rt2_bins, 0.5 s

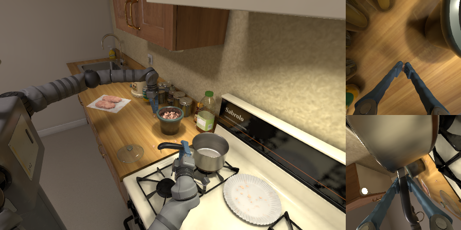R 660 -107 151, 45 89 -7, -29 8 -95, 11. L 703 365 50, 8 -7 -99, -67 -74 0, 5. Camera 355 -624 704, 36 75 -55, 91 -42 2

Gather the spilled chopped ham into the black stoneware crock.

0 128 128 128 128 128 128 254 131 105 194 128 128 133 239
